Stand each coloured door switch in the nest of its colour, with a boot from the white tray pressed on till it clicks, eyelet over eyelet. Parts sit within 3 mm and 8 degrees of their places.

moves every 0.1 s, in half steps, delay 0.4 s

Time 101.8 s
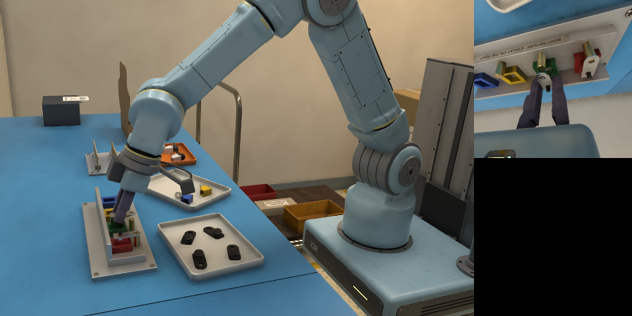C519 R451590428467594489533500405015e532493450

hold
hold
R500500500500500500510
R500500500500500500506
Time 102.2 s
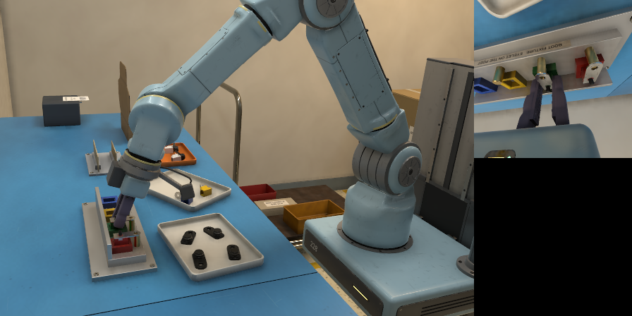C519 R451592428467594489533500405015e531494450

hold
hold
R500494500
R502480499
R503462498500498500505
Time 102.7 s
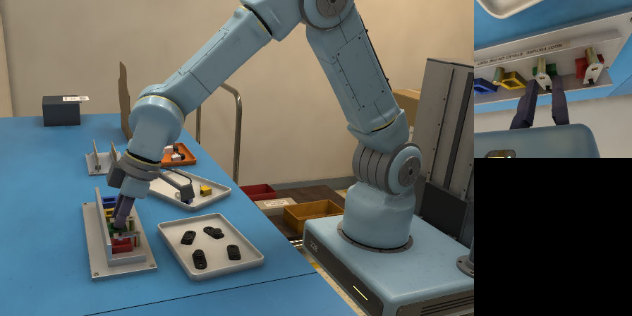C519 R451592428467594489533500405021e531494450

R505448501498494504500
R518454522496488505500
R541474555495486507500
R555492574495486507500
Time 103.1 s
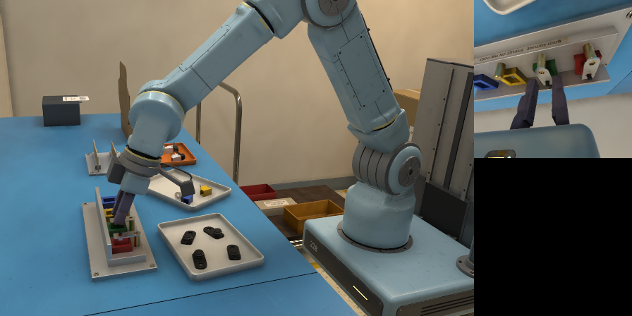C519 R451590428467594489533500405021e532494450

R558500580497488506500
R557504578497488506500
R558506575497488506500e540478556
R554504573496488505500e539482542
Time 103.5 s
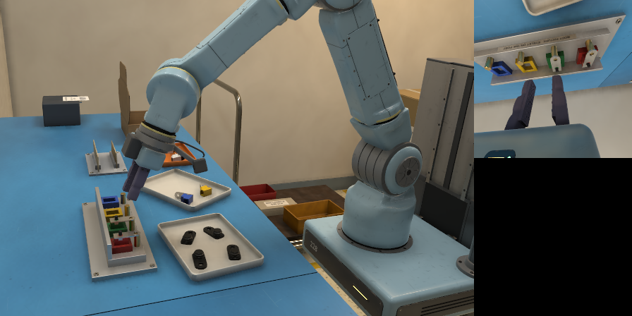C519 R457582436463592483541499409026e539487459

R550504570496488505500e538486538
R550504570497490506500e536488537
R553506571497490506500
R556506576497488506500
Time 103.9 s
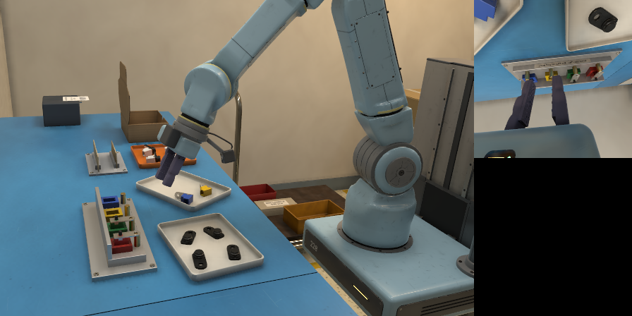C519 R468582451461589478548499412026e547481473

R557506578497486506500
R558506580497486506500
R542516559497486506500
R520534530495484507500
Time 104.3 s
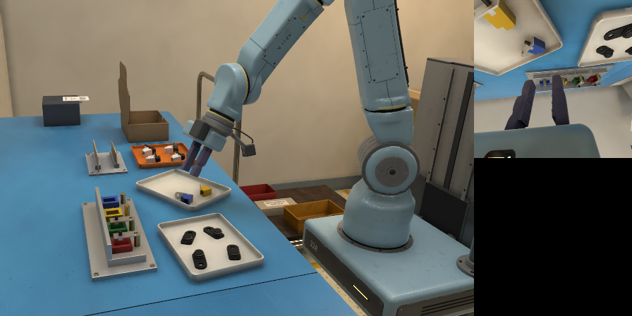C519 R481583469459587471555499417026e556478482

R503532510497488506500
R499514503499494503500
hold
hold
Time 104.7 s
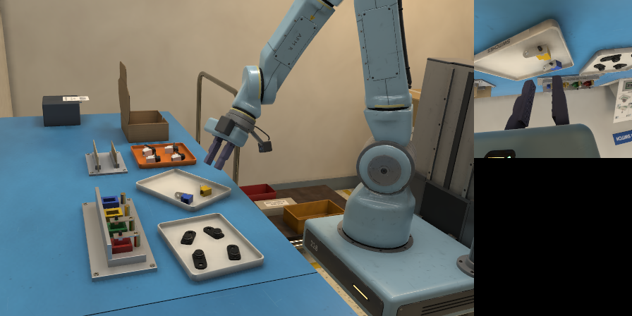C519 R492586483458583465564500423026e561477488

R499504498
R493514492
R486526485
R485528486
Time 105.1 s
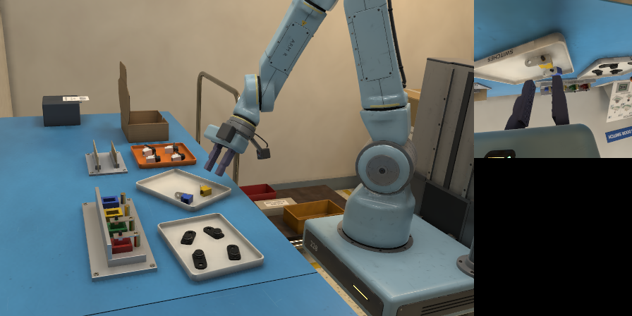C519 R492589484458582462567500426026e557478491

R488524488
R488522491
R490518492500500500489
R495510496
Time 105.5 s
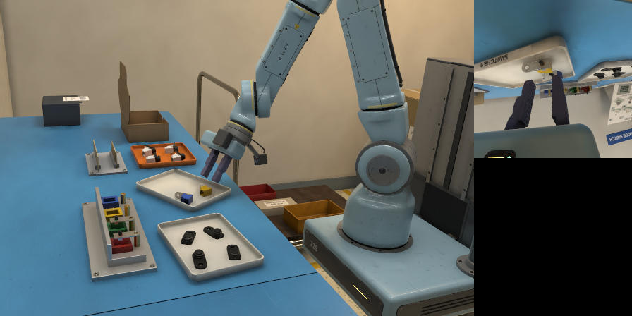C519 R490593482458582462567500426026e553480492

hold
hold
R500498500
R501484502500502496493
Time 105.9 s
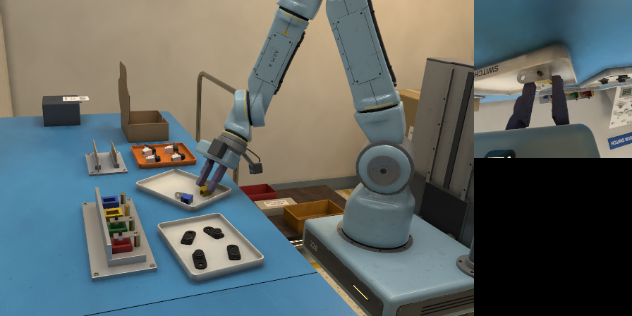C519 R488597480458582462567500426026e547482494

R501470502499506491500
R501474502497512483504
R499484503496518477500e509494472
R498488504496520474500e501498467
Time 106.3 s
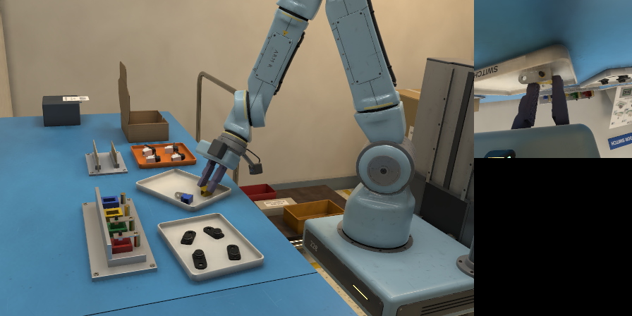C519 R488597480458582462567500426020e546482494

R499488503497522472500
R499494505497526467500
R498498504497528463500
R497500502495530459500
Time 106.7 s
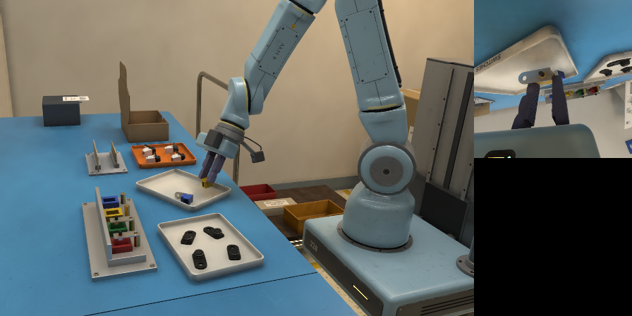C519 R488592481466587464558489419020e551480490

R498500504495536452500
R498502504493542444500
R495504503493544441500
R495504503493544441500
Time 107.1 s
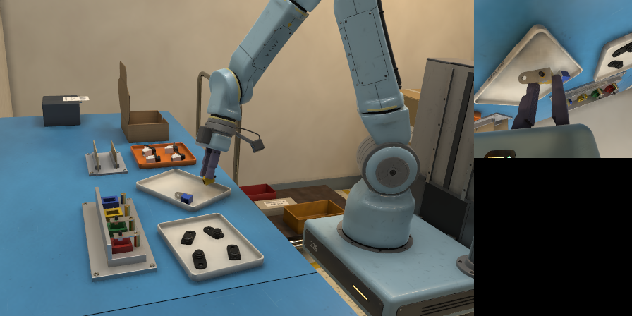C519 R488591481482593467536475410020e549481485

R496504500492544440500
R496504500492544442500
R494502501492546442500
R493502500492544442500
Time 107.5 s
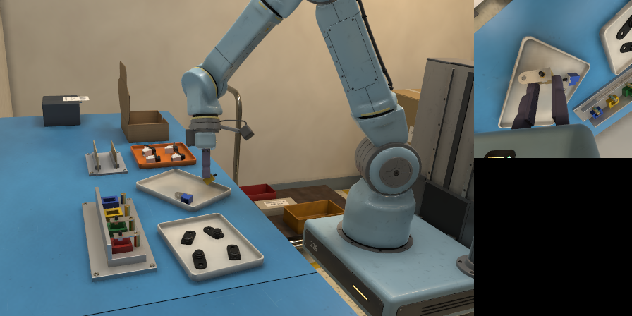C519 R487591482510593464493464407020e538485482

R493504500492544440500
R493510500492542442500
R493520500492536451500
R495528499495528464500
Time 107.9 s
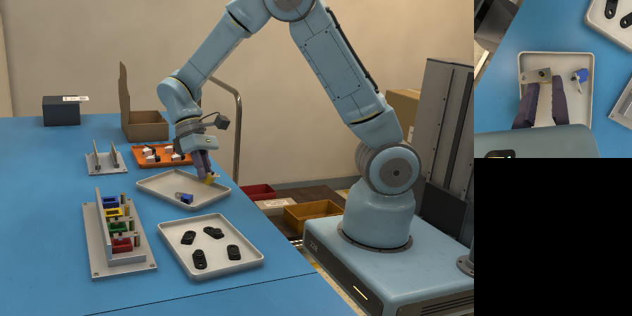C519 R486592482534580451448473419020e524493483

R499520498497516479500
R499506498499506494500
hold
R500500500
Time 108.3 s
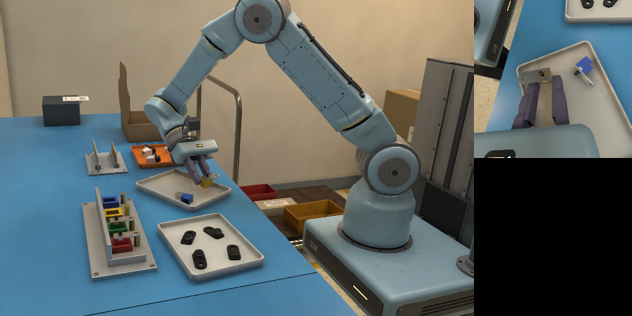C519 R484595482546561435420496440020e512504487

hold
R503504501
R502510499
R500512500
R498510501500498500510
